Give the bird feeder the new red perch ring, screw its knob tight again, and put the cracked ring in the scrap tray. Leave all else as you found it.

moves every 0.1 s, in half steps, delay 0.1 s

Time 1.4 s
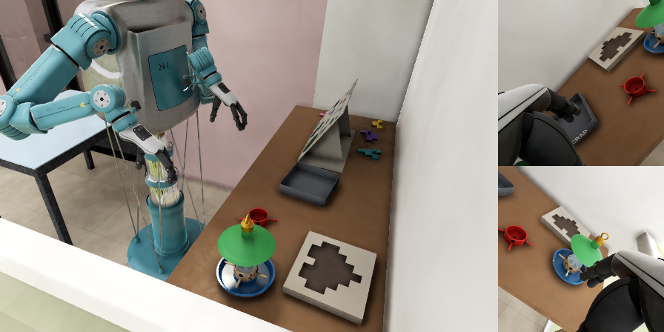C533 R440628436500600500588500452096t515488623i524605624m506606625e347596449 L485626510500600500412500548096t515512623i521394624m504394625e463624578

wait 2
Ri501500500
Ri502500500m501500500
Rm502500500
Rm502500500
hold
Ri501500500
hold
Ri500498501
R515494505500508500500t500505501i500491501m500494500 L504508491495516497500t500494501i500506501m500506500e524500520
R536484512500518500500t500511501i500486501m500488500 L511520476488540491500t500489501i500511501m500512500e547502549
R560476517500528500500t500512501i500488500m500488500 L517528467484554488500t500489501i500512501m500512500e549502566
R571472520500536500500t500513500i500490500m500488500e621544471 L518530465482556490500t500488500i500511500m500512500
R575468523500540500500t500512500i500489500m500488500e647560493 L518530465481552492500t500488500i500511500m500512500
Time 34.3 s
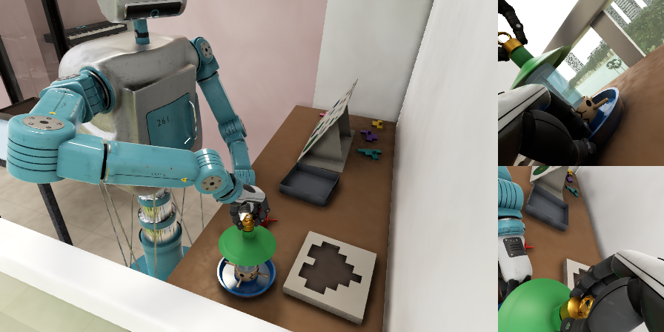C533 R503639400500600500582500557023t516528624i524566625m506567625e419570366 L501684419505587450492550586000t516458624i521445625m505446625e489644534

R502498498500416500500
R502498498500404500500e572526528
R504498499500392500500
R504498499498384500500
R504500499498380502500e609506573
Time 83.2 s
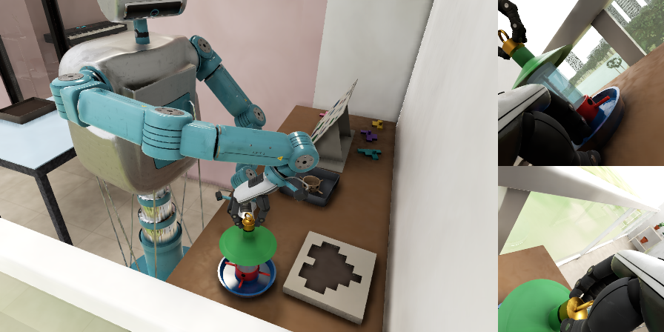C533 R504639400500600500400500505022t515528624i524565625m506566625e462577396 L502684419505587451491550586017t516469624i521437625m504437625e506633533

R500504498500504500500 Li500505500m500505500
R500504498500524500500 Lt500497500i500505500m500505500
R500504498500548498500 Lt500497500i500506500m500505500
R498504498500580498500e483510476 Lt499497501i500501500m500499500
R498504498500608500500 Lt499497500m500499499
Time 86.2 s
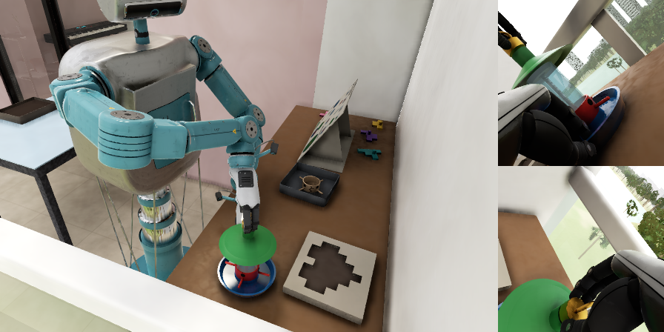C533 R504639400500600501497501400022t515527624i523564625m507565626e449571382 L502684419505587450491550586000t515459624i520445625m504443625e505633533

R500504500498620502500t503519494i499491497m499491496e551482565
R502504500500584500500t501508498i500496499m500496499
R502504500500532500500t500499500i500501500m500501500
R500502500500468500500
R498500500500416500500t501498500i499502500m500501500
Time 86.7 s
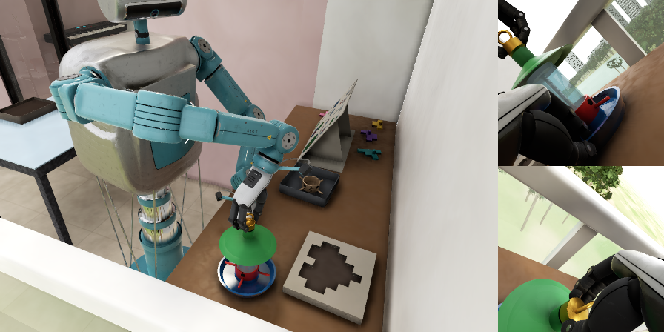C533 R504639400500600500428500430025t514526624i524565625m507567626e459567394 L502684419505587450491550586000t515459624i520445625m504443625e506634533

R498498500500388500500t500498500i500502500m500502500e459456462
R496498501500382500500t499496500i500504500m500505500
R498500502500380500500t500494500i500506501m500507500
R500500500500380500500t500496500i500506500e430472446
R500500500502380500500
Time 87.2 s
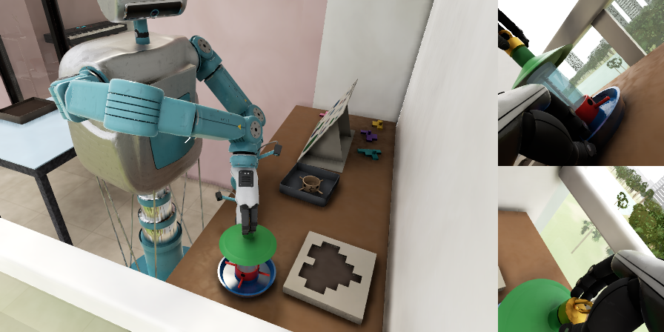C533 R504639400500600500522500402037t515520624i523571625m507573626e446558382 L502684419505587450491550586000t515459624i520445625m504443625e506634533

R500500502502380500500e406508434
R498500500502382500500
R498500498500382498500
R500500498500400498500e434498473
R501500496502422498500 Lt502479491i500515494m501507496
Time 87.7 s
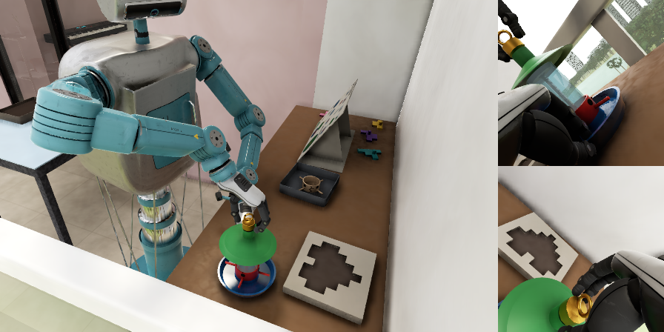C533 R503639400499600499593501464040t515519624i523574625m507575626e427560370 L502684419505587450491550586000t515459624i520445625m504443625e505633533

R503500497502436500500
R500500498502440500500
R502498498500444500500e500492502
R505498497498448498500e492528490
R502500498500448500500e486560481
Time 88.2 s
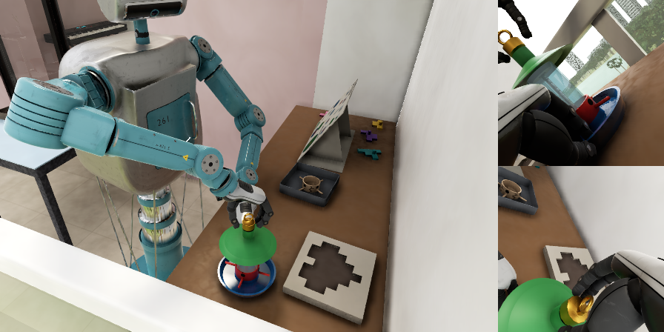C533 R504639400500600500596501530040t515519624i523574625m507575626e421558369 L502684419505587450491550586000t515459624i521445626m504443625e505633533

R498502500500448500500
R498500500500442500500
R500500500500430500500
R500502500500418500500
R500502500500404500500
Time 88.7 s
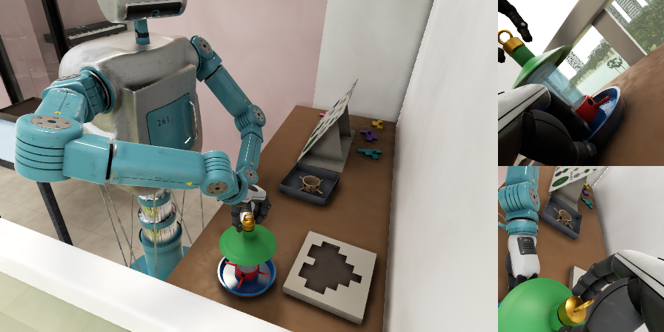C533 R504639400500600500566501575040t515519624i523574625m507575626e424573367 L502684419505587450491550586000t515459624i521445626m504443625e506634533

R500500500500390500500e582526536
R500500502500382500500
R502500502498380500500
R500502500498378500500e604508576
R500502500498378502500
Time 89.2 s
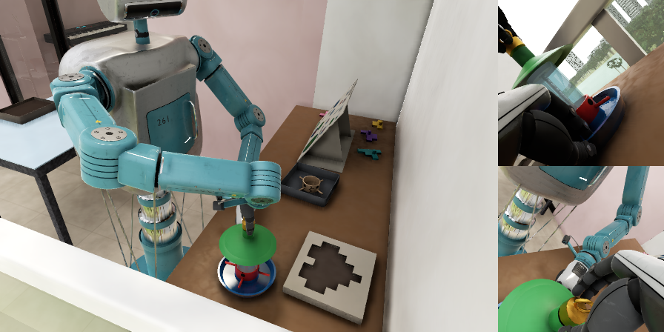C533 R504639400501600501471500596040t515519624i523574625m507575626e448579381 L502684419505587450491550586000t515459624i521445626m504443625e505633533

R500500500496378501500
R500500500496378499500e559490566
R500498498496390499500t500506500i501496500m500493499
R501498496496412501500t500512500i501490500m500488499
R501498496496442501500i500489500
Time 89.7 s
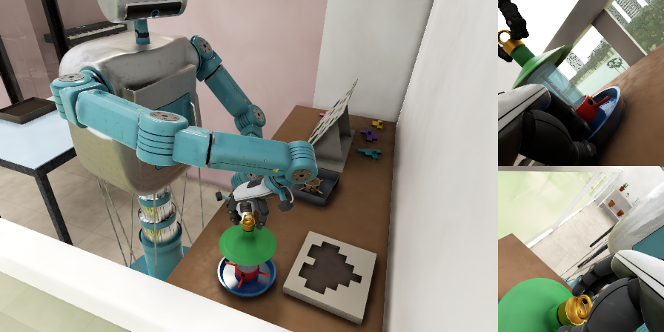C533 R503639400500600502403500523034t515522624i524572625m507571625e461577395 L502684419505587450491550586000t515459624i521445626m504443625e506634533

R500498498496472499500t501505499i499499500m499499499
Rt501513496i499499499m499497498
Rt501519494i499496498m499493497
R500500500500500500500t500515496m500494498
Rt500512497i499496499
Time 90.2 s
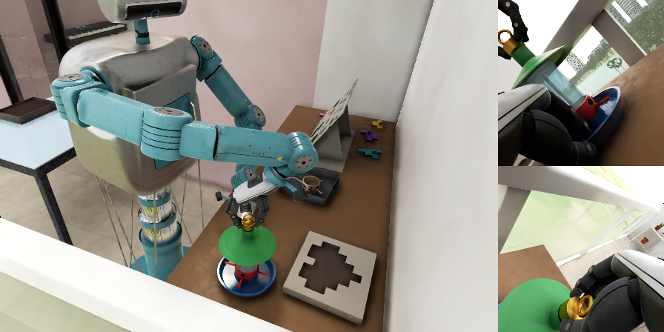C533 R504639400500600500400500504023t516528624i524567625m506567625e461577396 L502684419505587450491550586000t515459624i521445626m504443625e506634533

hold
R500498500500514500500t500511497i500497499m500495498
R500498500500542500500t499510497e495504495
R498500500500574500500i500498499
R498500498500600500500t500512497i499495499m500492498e475508466
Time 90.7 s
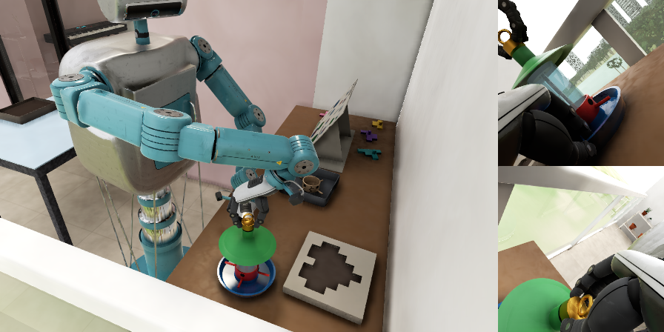C533 R504639400500600500405500532024t515528624i524567624m506567625e460578394 L502684419505587450491550586000t515459624i521445626m504443625e506634533

R500500498500614500500
R500500498500620500500
R498500498500622500500t501513497e415496420
R498500500500622498500t501515496i499494499m499491497
R498500500500620498500t501516495i499493498m499490496e395484428
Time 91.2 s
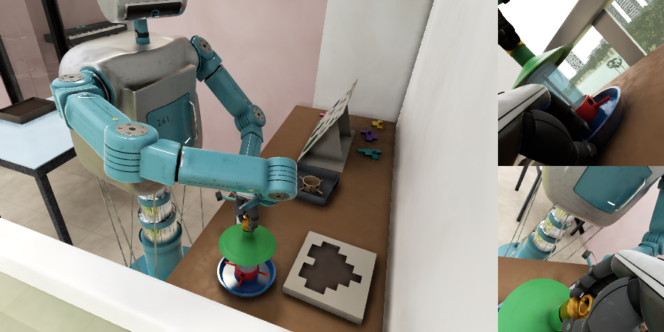C533 R503639400500600499472501596023t515528624i524567625m507567625e448579381 L502684419505587450491550586000t515459624i521445626m504443625e506634533

R500500498500616498500
R500500498500608498500
R500500498500596498500m500490497e426468472
R500500500500584498500
R500500500500574498500
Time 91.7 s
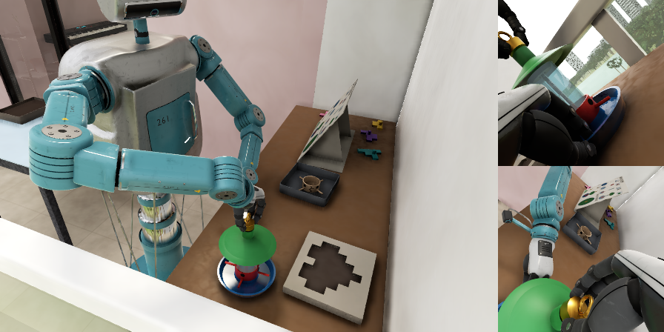C533 R503639400499600500569501572023t515529624i524566624m506567625e422571367 L502684419505587450491550586000t515459624i521445626m504443625e505633533

R500500500500566498500
R500500498500562500500e486466499
R500500500500562500500e488492497 Le504504501
R500500500500564500500e487518493 Le500502500
R500500500500568500500
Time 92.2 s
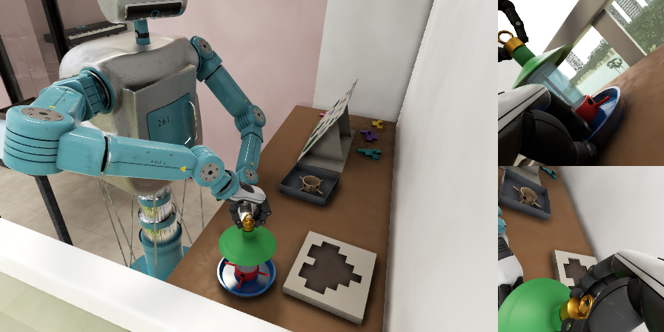C533 R503639400499600500597501522023t515528624i524566624m506567625e418567366 L502684419505587450491550586000t515459624i521445626m504443625e506634533

R500500500500578500500
R500500500500588500500
R500500500500602500500
R502500500500612500500e581508530
R502500500500618500500
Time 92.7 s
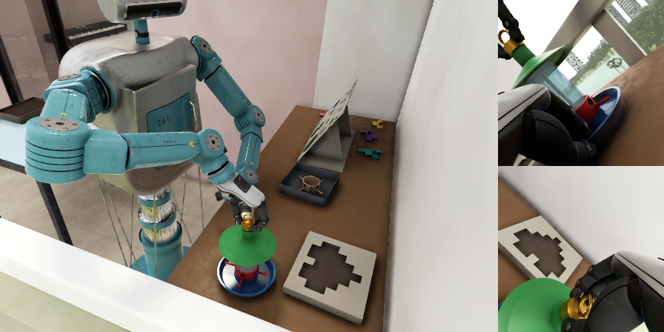C533 R503639400499600501582501442023t515528624i524566624m506567625e429571369 L502684419505587450491550586000t515459624i521445626m504443625e505634533

R500500500500620500500e597498552
R500500500498622500500
R500500500498622502500e586504564
R500500500500622502500e577486568
R500500500500622502500e567470570
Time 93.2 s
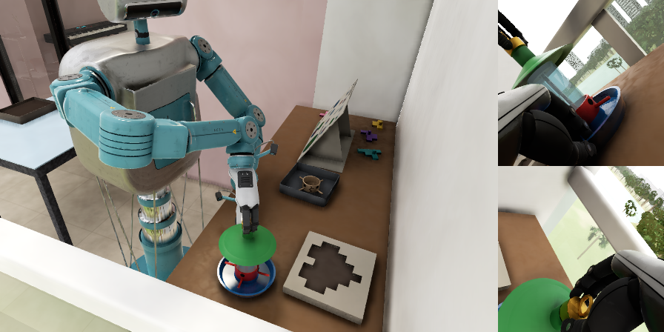C533 R504639400500600500497500400023t515528624i524566624m506567625e448572381 L502684419505587450491550586000t515459624i521445626m504443625e505634533

R500500500500622500500e557470568
R500500500500602500500t500510497i500497499m500494498e540490550 Lt503479491i498516493
R500498500500556500500t500502500i500499500m500499500
R500500500500498500500t500499500i500501500m500501500
R500500500500438500500t500499500i500502500m500501500
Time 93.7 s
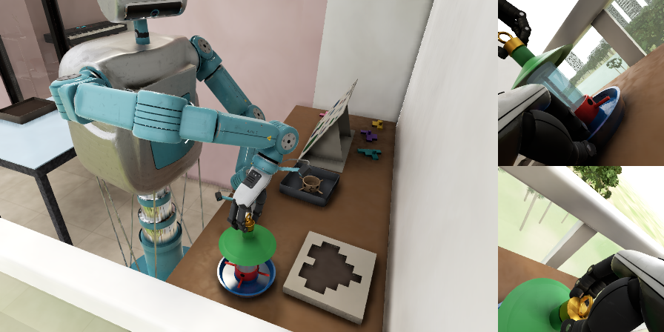C533 R504639400500600500428500430025t515527624i524567625m507568625e460567394 L502684419505587450491550586000t515459624i519445625m504443625e505634533

R498500500500398500500t500498500i500502500m500502500e470462471
R498498500500382500500t500498500i500503500m500503500
R498498500500380500500t500494500i500505501m500505500
R500500500500380498500e434468447
R500500500500380498500t500496500i500503500m500503500
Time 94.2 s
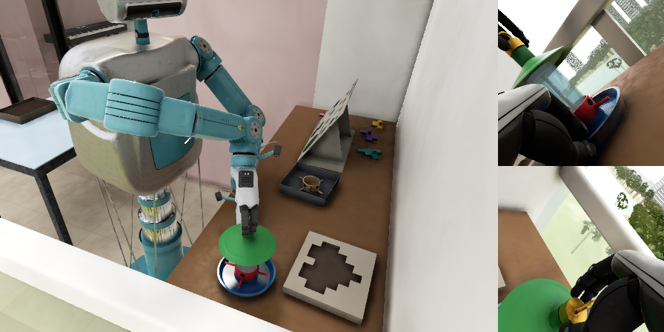C533 R504639400500600500522500402037t515521624i524572625m507573625e448558384 L502684419505587450491550586000t515459624i518445625m504443625e505634533

R500500502502380500500i500502500e412502436
R500500500502380500500
R500500498500380500500
R500498498500390498500
R500500498502412498500e449490483
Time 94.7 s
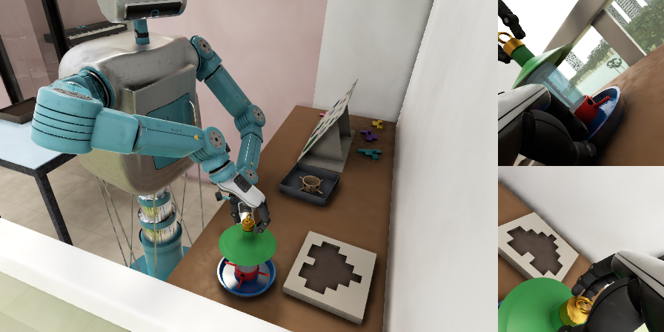C533 R503639400499600499596501473039t515519624i524574625m507574625e425559370 L502684419505587450491550586000t515459624i518445625m504443625e505634533

R502500498502430500500
R502500498502438500500
R502498498500442500500
R503498497500448498500e493510494
R502498498500450498500e485546482
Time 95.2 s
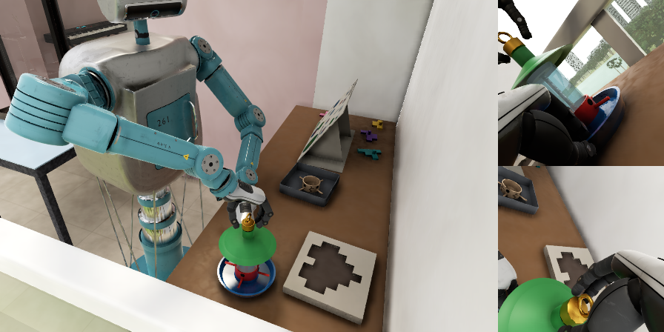C533 R504639400500600500596500529039t515519624i524574625m507574625e422556370 L502684419505587450491550586000t515459624i518445625m504443625e505634533

R500502498500450500500e484568478
R500502500500450500500 Le502496498
R500500500500442500500
R500500500500426500500
R498502500500414500500
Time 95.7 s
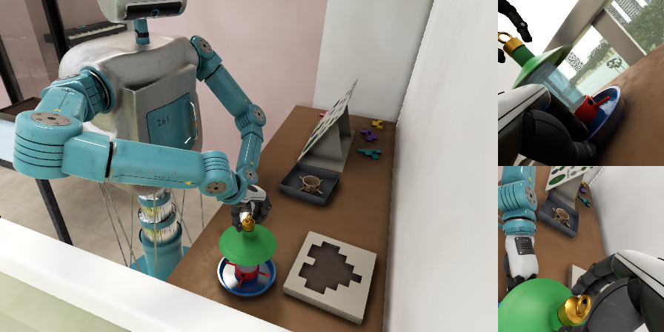C533 R503639400500600500568501573039t515519624i524574625m507574625e423571367 L502684419505587450491550586000t514459624i518445625m504443624e506633533

R500500500500400500500
R502500500498388500500e589526540 Lt502479491
R502502502500380500500
R502500502500378500500e607510571
R500502500498378500500
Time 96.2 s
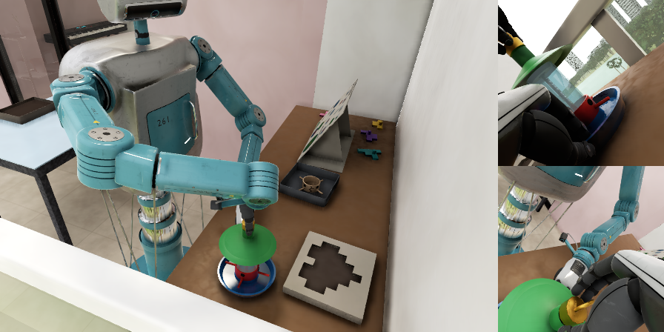C533 R504639400501600501475499597040t515519624i524574625m507574625e445578378 L502684419505587451491550586000t514459624i518445625m504443624e506633533

R500500500496378499500
R500500500496378501500e571496577
R500498498496380501500t500502500i500499500m500498500
R500498498496396501500t500507500i500493500m500493500
R500500498496418499500t500509500i500491500m500491500e516482522
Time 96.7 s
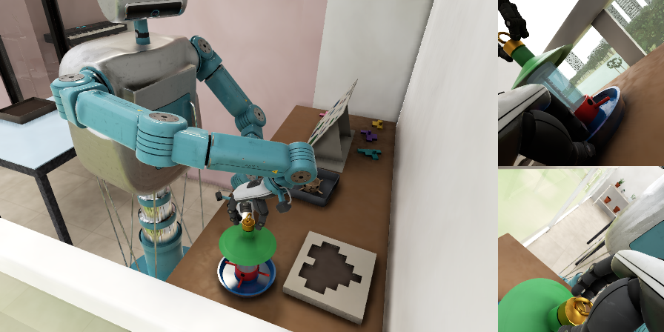C533 R503639401500600502403499526035t515522624i524572625m507572625e461578395 L502684419505587450491550586000t514459624i518445625m504443624e506633533

R503500497496450499500t500505499i499498499m500498499
R501500496496480499500t501510498i499497499m500497498
R500500500t501515496i499495499m499495498
Rt501516496i499494499m499494498
Rt501517495i499493498m500493498
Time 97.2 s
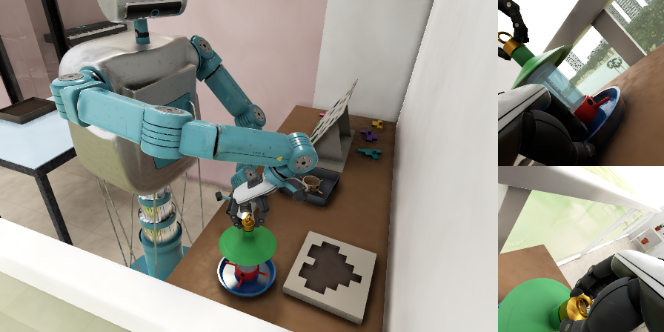C533 R504639400500600500400500504023t516528624i523566625m506567624e462576396 L502684419505587450491550586000t514459624i518445625m504443624e506633533

hold
R500500500500502500500m500493498
R500500500500522500500
R498498500500550500500
R498500500500582500500
R498500500500606500500e468508458
R498500500500620500500
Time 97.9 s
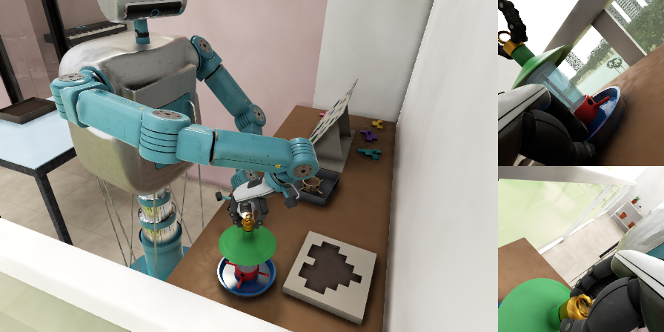C533 R504639400500600500407500536023t515528624i523566625m506567624e460578394 L502684419505587450491550586000t514459624i518445625m504443624e506633533

R500500498500622500500
R500500498500622500500e413494421
R498500500500622498500
R498500500500618498500e394482432
R500500498500614498500
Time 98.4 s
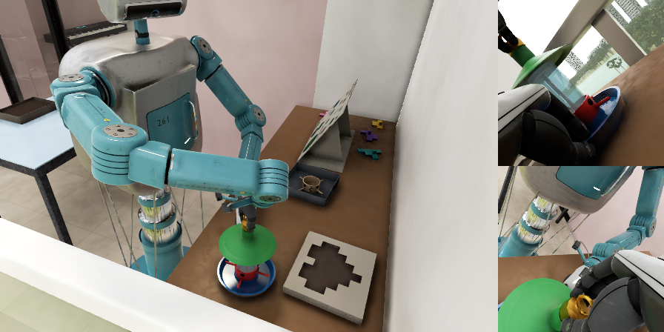C533 R503640400500600499490501599023t515528624i523566625m506567625e441578376 L502684419505587450491550586000t514459624i518445625m504443624e506633533

R500500498500604498500
R500500500500594498500e432466475
R500500500500580498500
R500500500500572498500
R500500500500566498500
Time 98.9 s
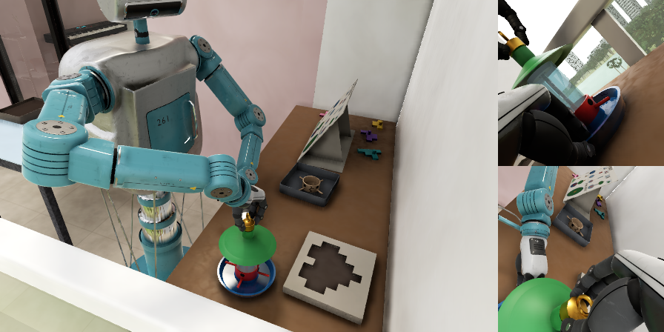C533 R503640400500600499576501565023t515528624i523566625m506567625e420568367 L502684419505587450491550586000t514459624i518445625m504443624e506633533

R498500500502562500500e490470500
R498500500502560500500e488498497 Le502502502
R500500500500562500500e491522496
R500502502500570502500e501534496
R500502500500582500500
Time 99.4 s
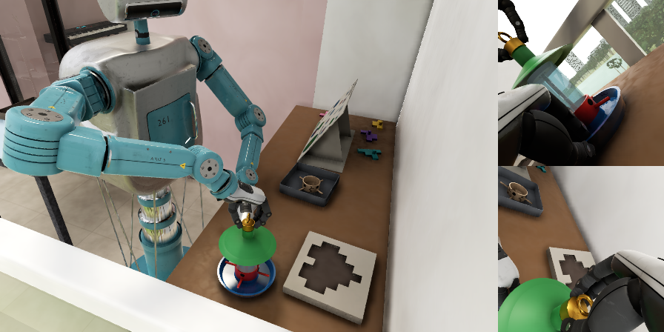C533 R503640400500600500598500520023t515528624i523566625m506567625e418566366 L502684419505587450491550586000t514459624i518445625m504443624e506633533

R500500500500594500500
R500500500500606500500
R502500500500616500500
R502500500500620500500e597510544
R502500500500622500500e599500554
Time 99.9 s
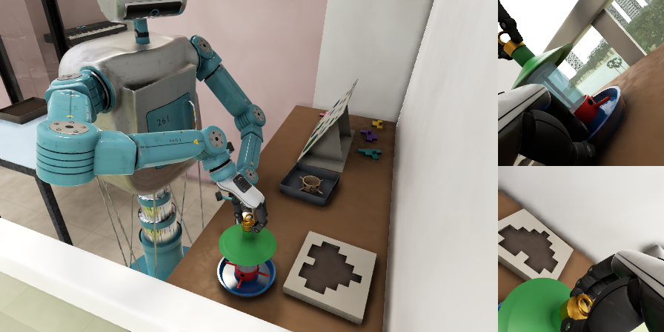C533 R503640400500600501571501429023t515528624i523566625m506567625e435573372 L502684419505587450491550586000t514459624i518445625m504443624e506633533

R500500500498622502500
R500500500500622502500e587492568
R500502500500622502500e578468572
R500500500500622502500e568456574
R500500500500622500500t501515496m500492497e555470567
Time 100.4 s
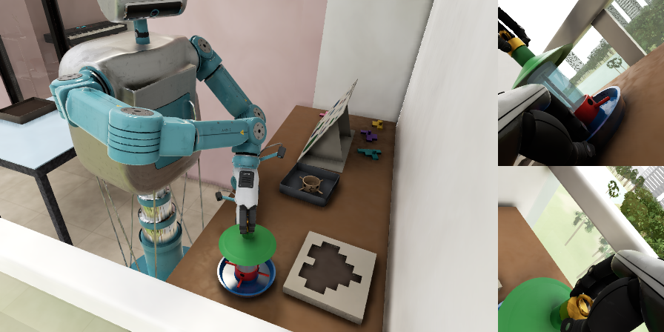C533 R504640400500600500479500402023t515528624i523566624m506567625e453570385 L502684419505587450491550586000t514459624i518445625m504443624e506633533

R500500500500590500500t500507499i500497500m500496499e533488544
R500498500500540500500t500499500i500501500m499500500
R500500500500478500500m500501500
R500500500500424500500t500499500i500502500m500502500
R498500500500390500500t500499500i500502500m500502500e466460468
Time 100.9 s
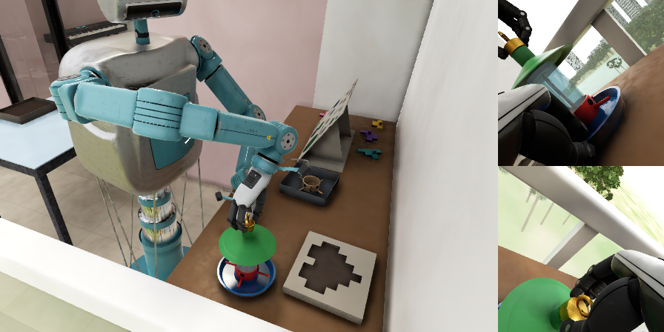C533 R504640400500600500436500423026t516526624i524567625m506568625e458565393 L502684419505587450491550586000t514459624i518445625m504443624e506633533

R498498500500380500500t500497500i500504500m500503500
R498498500500380500500t500495500i500504500m500504500
R500500500502380498500t500495500i500504500m500504500e432470446
R500500500502380500500e420490437
R500500502500380500500
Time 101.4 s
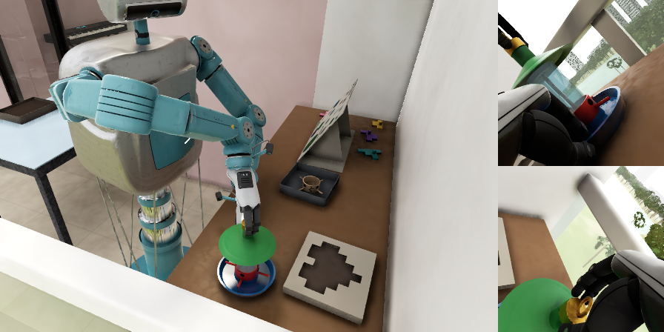C533 R504640400499600500539500408037t515521624i524573625m506573625e443557380 L502684419505587450491550586000t514459624i518445625m504443624e506633533

R500500500500380498500e397532430
R500500500502380498500
R499500496502394498500
R500498498500416498500
R502500498500432500500e480480498
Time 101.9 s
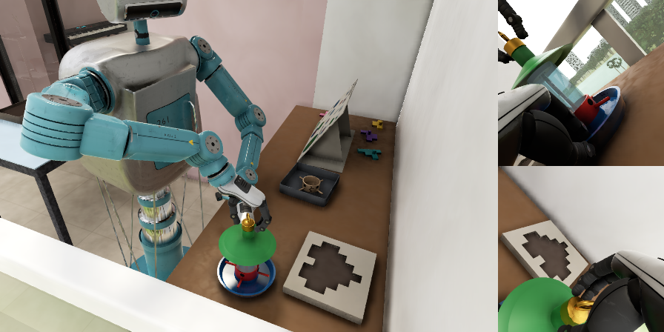C533 R503640400499600499599500486039t515520624i524574625m506574625e422561368 L502684419505587451491550586000t514459624i518445625m504443624e506633533

R500500498502436500500
R503498497502440500500e498490502
R503498497500446498500e490530490
R502500498500448500500e487560483 Le500502500
R500502500500448500500
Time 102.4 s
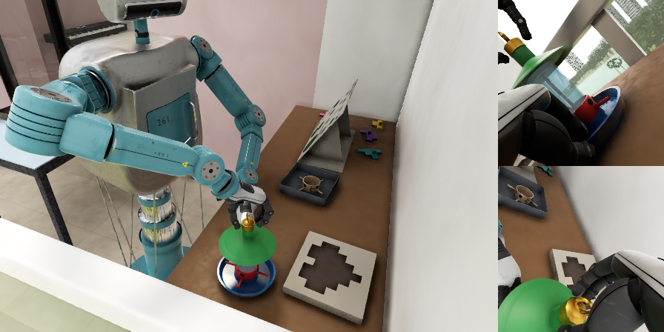C533 R503639400500600500592500539039t515520624i524574625m506574625e420564367 L502684419505587450491550586000t514459624i518445625m504443624e506633533

R500502500500442500500
R498500500500428500500
R500500502500414500500
R500500502500402500500e567536523
R502502500500390500500
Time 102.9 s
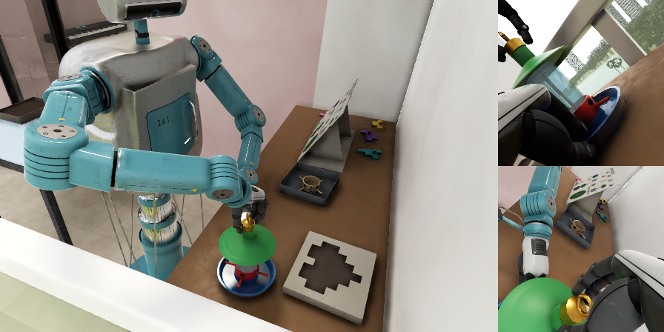C533 R503639400500600500558501581039t515520624i524574625m506574625e424574367 L502684419505587450491550586000t514459624i518445625m504443624e506633533

R502500500500382500500e599518554
R500502502500378500500
R500500502498378500500
R500502500496378499500e591500579
R502500498496380499500 Lt504479491i502517493m500506497
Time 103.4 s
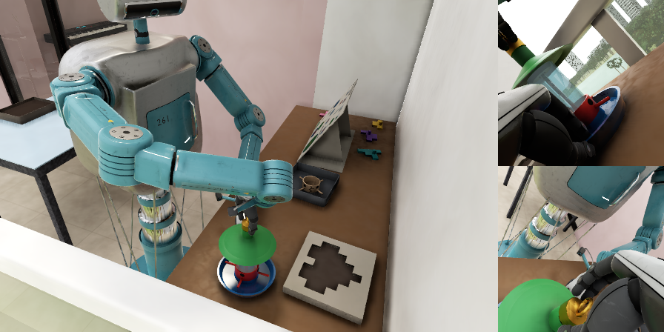C533 R503640400501600501448499586039t515520624i524574625m506574625e453580385 L502684419505587450491550586000t514459624i518445625m504443624e505633533

R500498498496380501500t500501500i500501500
R500500498496392501500t500506500i500496500m500495500e537484547 Li500515494
R500500498496412499500t500511500i500490500m500489500 Li497511495
R500498498496444499500i500490500
R500498498496474499500t500501500i500502500m500501500 Li497513495
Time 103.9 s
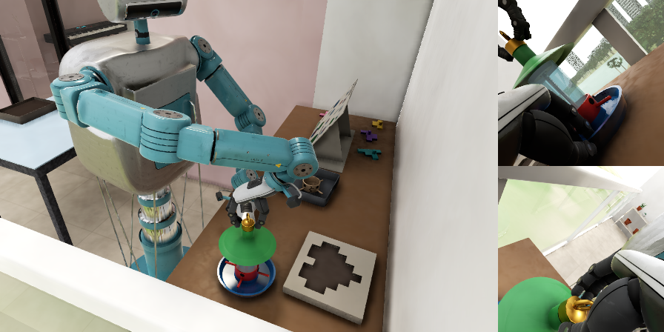C533 R503640401500600501400500510026t516526624i524568625m506567625e461577395 L502684419505587450491550586000t515459624i523445626m504443624e506633533

Rt500507498i499501499m500501499
Rt501513496i499497499m500497498
Rt501515495i499494498m500493497 Li499515494
Rt501516495i499492498m500491497
Rt501515496
R500498498500518500500
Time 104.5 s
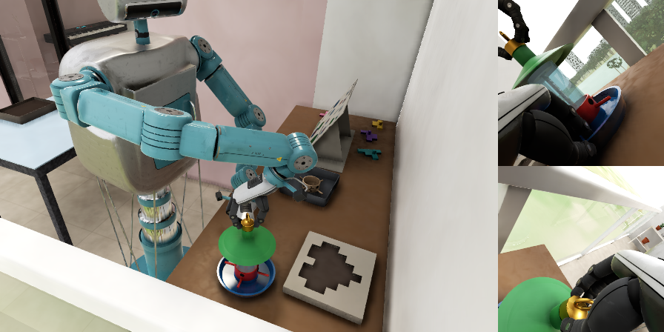C533 R504640400500600500400500504024t516529624i523568624m506567624e461577396 L502684419505587450491550586000t515459624i522445626m504443624e506633533

R500498498500544500500
R500500498500576500500
R500500498500602500500e472506467
R500500498500616500500
R500500498500622500500
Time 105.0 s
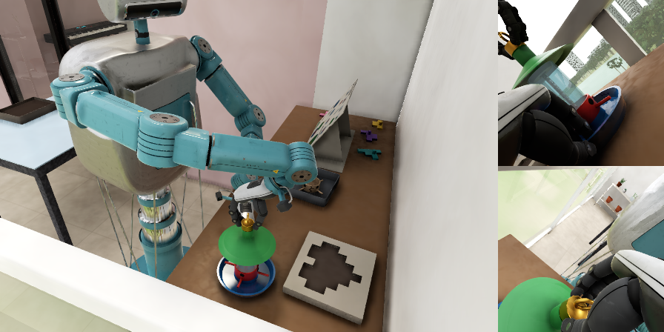C533 R504640400500600499420501560024t515529624i523568624m506567625e456579389 L502684419505587450491550586000t515459624i523445626m504443624e506633533

R500500498500622498500e414498418
R498500498500622498500
R498500498502620498500e395488428
R500500498502616498500
R500500500500606498500
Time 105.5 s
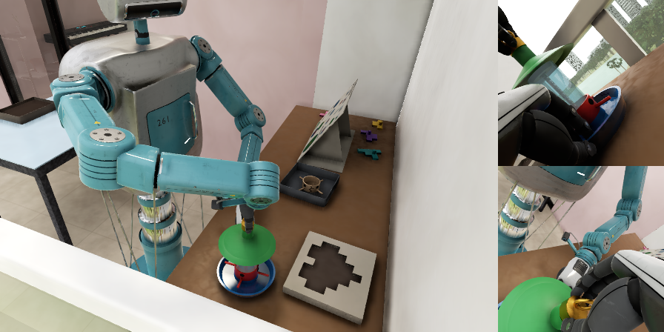C533 R503640400499600499506501600024t515529624i523568624m506567625e437578373 L502684419505587450491550586000t515459624i523445626m504443624e506634533

R500500500500596498500e426470472
R500500500500584498500
R500500500500574498500
R500500500502566498500e478454497
R500500500502560498500
